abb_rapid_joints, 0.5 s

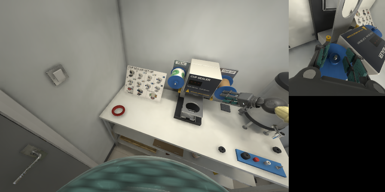R joints 120 95 48 112 108 24 -145, 693 -528 300, 74 43 -52, 18 61 77, 50. Torso joints 772. Base. Camera 131 4 842, 70 5 -72, 7 -100 0
MoveAbsJ [120.0,95.4,48.3,112.3,108.1,23.9,-145.5], vmax, fine, tool0;
g_MoveTo 50.0;
Set_torso [771.8];
Set_base [0.0,0.0,0.0];

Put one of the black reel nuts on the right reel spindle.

MoveAbsJ [117.6,105.1,55.1,117.5,104.5,32.8,-140.6], vmax, fine, tool0;
Set_torso [770.6];
